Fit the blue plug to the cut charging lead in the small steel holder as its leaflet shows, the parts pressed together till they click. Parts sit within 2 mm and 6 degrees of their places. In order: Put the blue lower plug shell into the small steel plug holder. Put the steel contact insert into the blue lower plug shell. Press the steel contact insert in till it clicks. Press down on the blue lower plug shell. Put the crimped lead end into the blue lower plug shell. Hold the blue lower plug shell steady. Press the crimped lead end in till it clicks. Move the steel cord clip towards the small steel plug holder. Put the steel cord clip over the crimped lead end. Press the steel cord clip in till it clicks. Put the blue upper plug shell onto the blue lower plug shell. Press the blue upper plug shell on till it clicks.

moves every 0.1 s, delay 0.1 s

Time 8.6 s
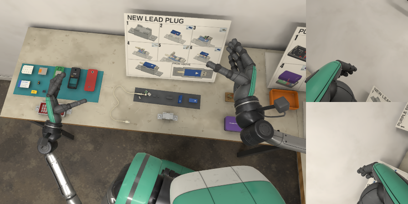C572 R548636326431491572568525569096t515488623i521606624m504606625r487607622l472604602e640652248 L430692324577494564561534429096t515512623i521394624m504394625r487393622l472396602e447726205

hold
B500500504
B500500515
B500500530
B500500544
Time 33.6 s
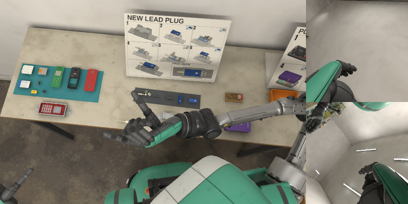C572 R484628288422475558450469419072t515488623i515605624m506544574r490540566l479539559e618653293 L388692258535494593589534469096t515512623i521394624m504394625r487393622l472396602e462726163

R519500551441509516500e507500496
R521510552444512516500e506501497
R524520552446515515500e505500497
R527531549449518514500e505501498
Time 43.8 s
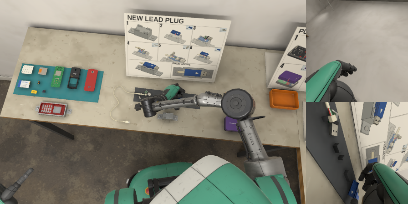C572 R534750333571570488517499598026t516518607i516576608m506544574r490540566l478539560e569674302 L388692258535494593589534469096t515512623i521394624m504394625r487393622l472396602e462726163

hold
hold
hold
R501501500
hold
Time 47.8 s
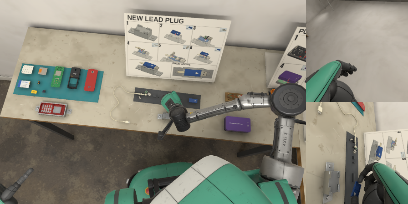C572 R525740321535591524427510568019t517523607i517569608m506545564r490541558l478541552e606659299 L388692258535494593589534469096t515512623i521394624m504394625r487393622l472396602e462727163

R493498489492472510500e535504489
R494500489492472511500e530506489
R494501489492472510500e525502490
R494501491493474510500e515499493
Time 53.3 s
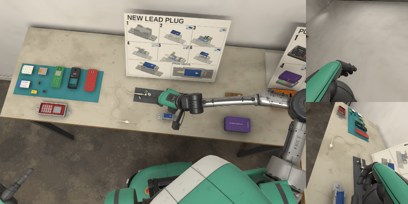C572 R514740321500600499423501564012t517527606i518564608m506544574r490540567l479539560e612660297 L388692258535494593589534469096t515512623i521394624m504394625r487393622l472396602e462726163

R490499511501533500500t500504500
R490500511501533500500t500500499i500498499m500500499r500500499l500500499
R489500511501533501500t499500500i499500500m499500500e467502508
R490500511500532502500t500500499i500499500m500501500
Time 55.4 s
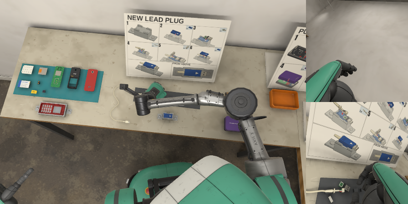C572 R501745336492599507560500580008t517530606i518563608m506544574r490540566l479539560e570673302 L388692258535494593589534469096t515512623i521394624m504394625r487393622l472396602e462726163

R495514507
R497512504500501500500
R498510502
R499509501
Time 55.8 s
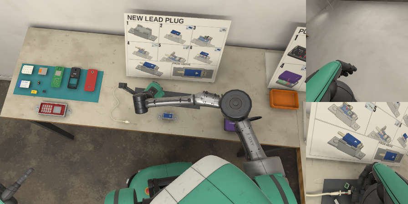C572 R499751339491599507562500579008t517530606i518563608m506544574r490540566l479539560e567677301 L388692258535494593589534469096t515512623i521394624m504394625r487393622l472396602e462726163

hold
R500502500
hold
hold
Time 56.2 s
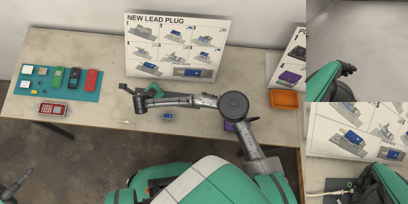C572 R499753339491599507562500579008t517530606i518563608m506544574r490540566l479539560e567678301 L388692258535494593589534469096t515512623i521394624m504394625r487393622l472396602e462726163

Rt500505500i500495500
hold
hold
Rt500502500i501495500
Ri501495500
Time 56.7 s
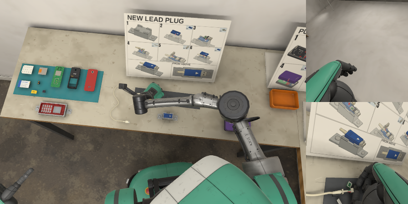C572 R499753339491599507562500579002t518535607i518559608m506544574r490540566l479539560e567678301 L388692258535494593589534469096t515512623i521394624m504394625r487393622l472396602e462726163

Ri500498500
Rt500500498i500499498m500500499r500500499l500500499
Rt500502497i500498497m500500497r500500497l500500497
R501498500t501502498l501500497
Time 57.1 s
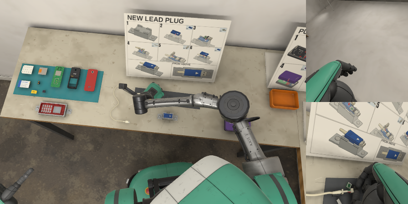C572 R499753339491599507562500579001t517534606i519557608m506544574r490540566l479539559e567678301 L388692258535494593589534469096t515512623i521394624m504394625r487393622l472396602e462726163

R501494500t501504498i501496499m500500497r500500497
R500492500t501504499m500500497r500500497l501501497
R500491500m500500497
R500493500m500500497r500500497
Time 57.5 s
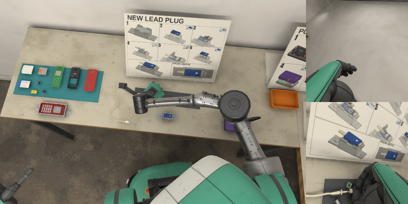C572 R499751339491599507562500579001t518534606i519557608m506544571r490540562l479539556e567677301 L388692258535494593589534469096t515512623i521394624m504394625r487393622l472396602e462726163

Rt500504498m500500497r500500497l500501498
hold
Rm500500497r500501498
hold
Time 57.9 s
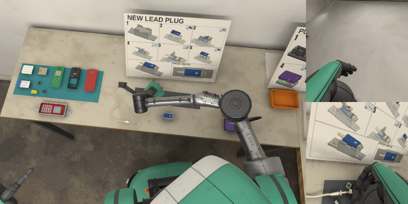C572 R499749339491599507562500579001t518534606i519557608m506544567r490540559l479541553e568676302 L388692258535494593589534469096t515512623i521394624m504394625r487393622l472396602e462726163

hold
hold
R500503500r499501499l500501499
R500505500
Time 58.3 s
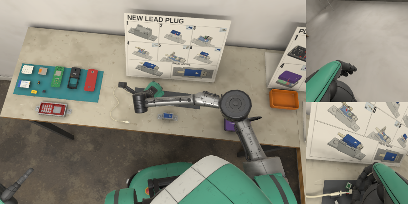C572 R499749339491599507562500579001t518534606i519557608m506544565r490541558l479541553e568676302 L388692258535494593589534469096t515512623i521394624m504394625r487393622l472396602e462726163

R501506500
R501505500
R502504500
R503500499
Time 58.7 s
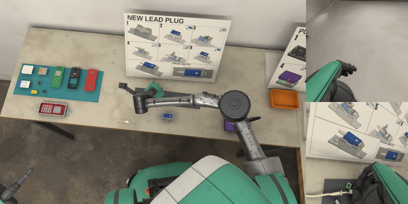C572 R499752339491599507562500579001t518534606i519557608m506544565r490542557l478542552e568678302 L388692258535494593589534469096t515512623i521394624m504394625r487393622l472396602e462726163

R504496499
R503491500
R502489500
R501488500
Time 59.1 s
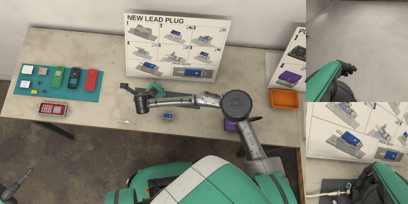C572 R500750339491599507562500579001t518534606i519557608m506544565r490542557l478542552e569676302 L388692258535494593589534469096t515512623i521394624m504394625r487393622l472396602e462726163

hold
R500497500
hold
hold
hold
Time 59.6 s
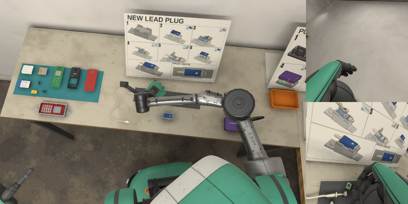C572 R500748339491599507562500579001t518534606i519557608m506544565r490542557l478542552e570675302 L388692258535494593589534469096t515512623i521394624m504394625r487393622l472396602e462726163

R501490499
R503482497500499500500
R511480489499494500500
R521485478499487499500
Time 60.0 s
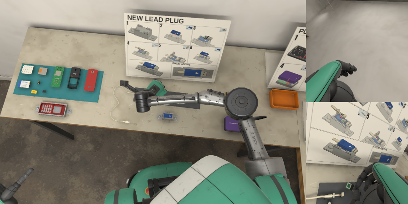C572 R502742337491599506559500581001t518534606i519557608m506544565r490542557l478542552e574672303 L388692258535494593589534469096t515512623i521394624m504394625r487393622l472396602e462726163

R532490469499481498500e545484504
R538497463498478497500e550485501
R540500460497477497500e550487497
R537500461498477497500e548490494
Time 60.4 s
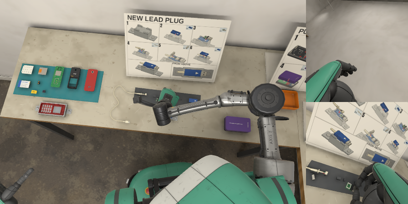C572 R516740322493600502533501594001t518534606i519557608m506544565r490542557l478542552e593666303 L388692258535494593589534469096t515512623i521394624m504394625r487393622l472396602e462726163

R529504469498482497500e536495494
R519508480498488498500e521498495
R510512490499494499500
R504514496499497499500
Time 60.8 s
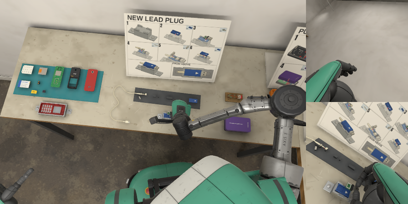C572 R525741313495600499515501599001t518534606i519557608m506544565r490542557l478542552e603665301 L388692258535494593589534469096t515512623i521394624m504394625r487393622l472396602e462726163

R502510498
hold
R500500500
hold
hold
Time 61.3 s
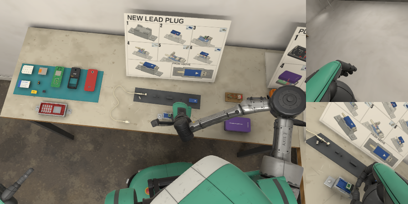C572 R526745312496600499513502599001t518534606i519557608m506544565r490542557l478542552e604666301 L388692258535494593589534469096t515512623i521394624m504394625r487393622l472396602e462726163

R500500500499500501500
R500501500497499502500
R501502501496499503500
R501502501496499503500
R500502500495500502500
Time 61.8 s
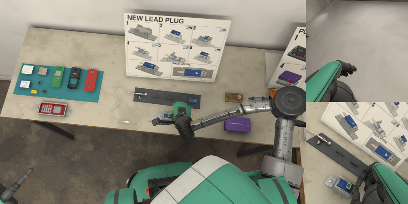C572 R526745312493600495512506599001t518534606i519557608m506544565r490542557l478542552e606667301 L388692258535494593589534469096t515512623i521394624m504394625r487393622l472396602e462726163

R500502500494500501500
R500502501
R501502501t501504498r500501500
R501502501
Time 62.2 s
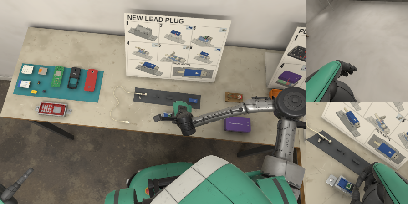C572 R526747312491599488512512599001t518534606i519557608m506544565r490542557l478542552e608668300 L388692258535494593589534469096t515512623i521394624m504394625r487393622l472396602e462726163

R501502501
R501502500504500500500
R500501499507500499500
R499501499509500499500
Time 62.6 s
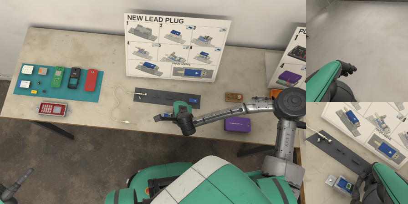C572 R526747312491599490512510599001t518534606i519556608m506544565r490542557l478542552e608669300 L388692258535494593589534469096t515512623i521394624m504394625r487393622l472396602e462726163

R500501499509500499500
R500501499506500500500
hold
hold
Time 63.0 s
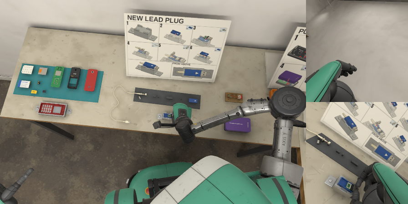C572 R526748312493600502512499599001t518534606i519557608m506544565r490542557l478542552e605669301 L388692258535494593589534469096t515512623i521394624m504394625r487393622l472396602e462726163

hold
hold
hold
Rt501502499i500497498
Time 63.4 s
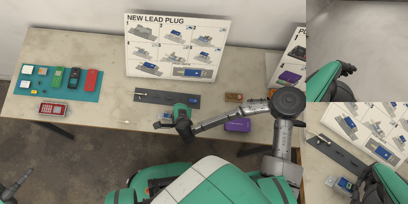C572 R526748312492600502512499599001t518534606i519557608m506544565r490542557l478542552e605669301 L388692258535494593589534469096t515512623i521394624m504394625r487393622l472396602e462726163

Rt500501500i500499500
Rt500499500i500501500
Rt500498500i500502500
Rt500497500i500503500
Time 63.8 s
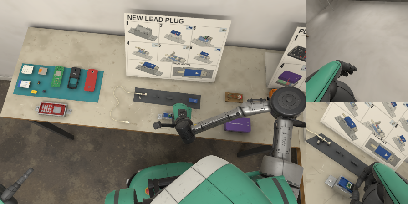C572 R526748312492600502512499599002t518534606i519557608m506544565r490542557l478542552e605669301 L388692258535494593589534469096t515512623i521394624m504394625r487393622l472396602e462726163

Ri500505500m500500503r500500502l500499502
Rt499500500i499504500m500500506r500500504l500498504
Ri499502500m500500506r500500504l500500503
R500499500m500500506r500500503l501499504
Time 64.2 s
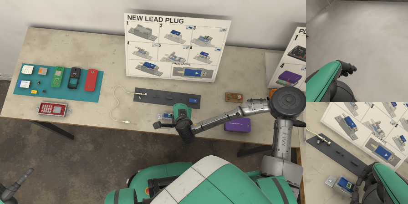C572 R526748312492600502512499599006t518531606i518562608m506544569r490542560l478540555e605669301 L388692258535494593589534469096t515512623i521394624m504394625r487393622l472396602e462726163

R500495500500500499500r500498504l501498503e497493500
R499490500500500497500l501498503
R498489500499499495500m500500501r500499503l500500502
R497490500498498494500m500500501r500500502l500500501
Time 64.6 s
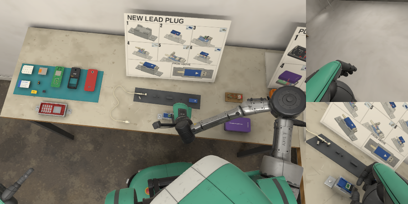C572 R526745312495600502511499599006t517532606i518562608m506544573r490540564l479539558e603666301 L388692258535494593589534469096t515512623i521394624m504394625r487393622l472396602e462726163

R497494499l500500501
hold
hold
R500500501
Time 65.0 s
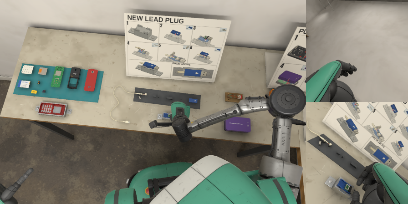C572 R525743312499600500510500600006t517532606i518562608m506544574r490540566l478539560e602665301 L388692258535494593589534469096t515512623i521394624m504394625r487393622l472396602e462726163

R498502505
R495504510
R494505510
R496505507500499500500
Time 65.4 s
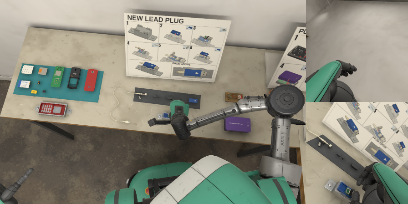C572 R524745315500600500510500600006t517532606i518562608m506544574r490540566l478539560e601666302 L388692258535494593589534469096t515512623i521394624m504394625r487393622l472396602e462726163

R498504503
R500504501
R500505500
R500506500
